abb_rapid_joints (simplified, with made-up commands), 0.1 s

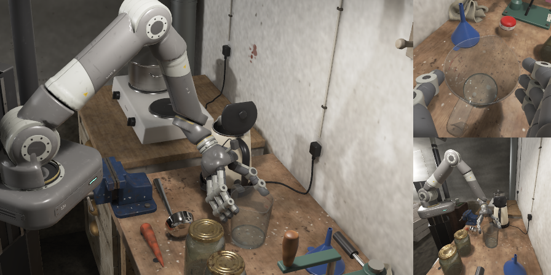R joints -53 45 11 114 -106 72 -136, 489 354 127, 76 -27 -59, -34 -94 0, 127, tips 0 -76 176, 30 74 179, 0 74 178, -30 74 178. Torso joints 885. Camera 904 -960 1102, -33 80 -49, 91 40 5
MoveAbsJ [-53.1,44.8,11.4,114.1,-106.2,71.5,-135.9], v10, fine, tool0;
g_MoveTo 126.9;
Set_thumb [0.0,-76.3,176.0];
Set_index [30.3,73.9,178.6];
Set_middle [0.0,73.9,178.4];
Set_ring [-30.3,74.3,178.4];
Set_torso [885.1];

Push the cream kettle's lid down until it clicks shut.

MoveAbsJ [-53.7,40.0,12.2,115.3,-102.9,72.7,-140.1], v300, fine, tool0;
g_MoveTo 127.2;
Set_thumb [0.0,-76.2,176.0];
Set_index [30.3,74.2,178.6];
Set_middle [0.0,74.3,178.3];
Set_ring [-30.3,74.7,178.4];
